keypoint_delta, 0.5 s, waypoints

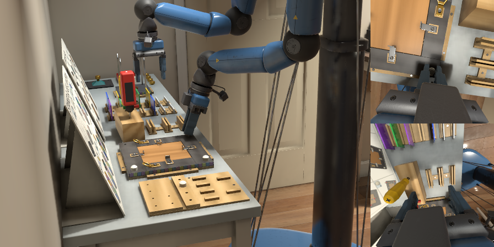R -136 400 1661, 0 100 0, 96 0 26, 76. L -17 543 1512, -33 94 -8, -24 0 97, 16. Base. Camera 585, -2 33 95, 100 5 0

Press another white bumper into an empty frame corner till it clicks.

R500500500500499501501500499 L500508500504500484496500516 B500500500
